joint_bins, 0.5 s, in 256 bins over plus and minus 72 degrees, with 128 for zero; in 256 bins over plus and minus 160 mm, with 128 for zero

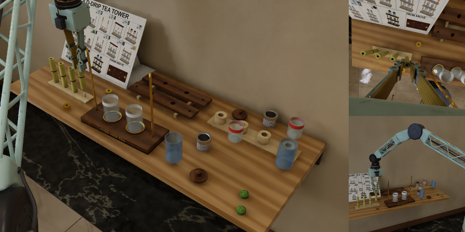R joints -28 59 70 0 51 39, 895 452 168, 0 0 -100, -21 -98 0, 21. Torso joints 162. Base. Camera -164 -387 957, 72 30 -63, 39 -92 0

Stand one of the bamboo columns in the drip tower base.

129 117 128 128 139 127 16 128 128 128 128
